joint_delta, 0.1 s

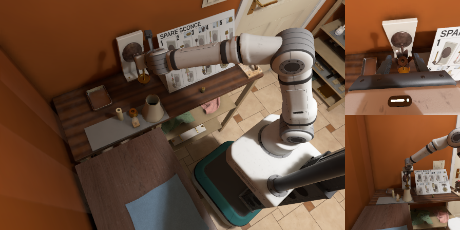R joints -39 26 94 -60 41 -91, 649 318 253, 74 -13 -66, -16 -99 2, 57. Torso joints 481. Base. Camera 111 641 962, 32 -33 -89, -60 -79 7

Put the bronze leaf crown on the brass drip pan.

R500503504493497509496 B500500500
